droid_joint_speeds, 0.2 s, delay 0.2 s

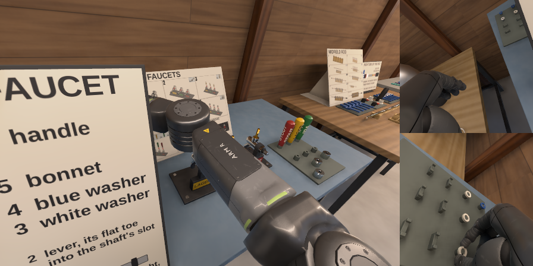R joints 102 16 -100 46 115 -46 -38, 726 -69 28, 19 -2 -98, 53 84 9, 2, tips 15 35 124, 16 60 125, 7 44 69, -10 40 60, -21 40 55. L joints 112 69 -49 132 97 -110 61, 341 270 236, 0 0 -100, -100 0 0, 96, tips 15 12 123, 21 -106 124, 4 -106 125, -13 -107 122, -28 -104 102. Torso joints 198. Base. Head -45 29. Camera 131 -62 440, 55 -62 -57, -69 -71 10

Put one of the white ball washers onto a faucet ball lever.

[0.17, 0.10, 0.05, 0.15, -0.04, -0.15, 0.12, 1.00, 0.000, 0.000, 0.000, 0.000, 0.000, 0.000, 0.000, 0.000, -0.007, 0.000, 0.000, 0.000, -0.002, 0.006, -0.005, 0.00, 0.00, 0.00, 0.00, 0.00, 0.00, 0.00, 0.00, 0.000, 0.000, 0.000, 0.000, 0.000, 0.000, 0.000, 0.000, 0.000, 0.000, 0.000, 0.000, 0.000, 0.000, 0.000, 0.000, 0.000, 0.000, 0.00, 0.00, 0.00]
